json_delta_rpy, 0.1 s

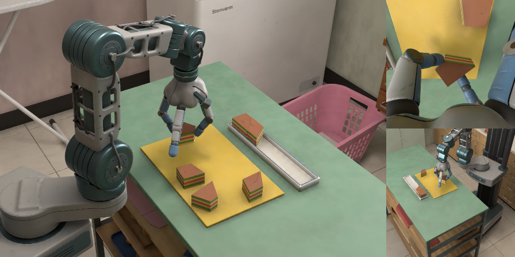R 487 -68 97, 0 0 -100, -53 85 0, 43, tips 0 -30 157, 126 0 136, 0 31 159, -126 0 136. Base. Camera -356 -944 982, 57 57 -59, 71 -70 1

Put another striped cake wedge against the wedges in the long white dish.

{"arm": {"position": {"x": 9.2, "y": -6.1, "z": 0.0}, "rotation": {"roll": -0.1, "pitch": -0.1, "yaw": -6.7}, "grip": 0.18}}
